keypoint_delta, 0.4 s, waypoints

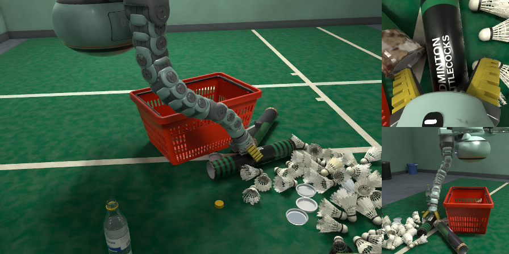R 225 723 1137, 48 86 16, 42 -7 -91, 83. Camera 783, -1 46 89, 100 3 0

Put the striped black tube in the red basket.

R498520500502500496498500504
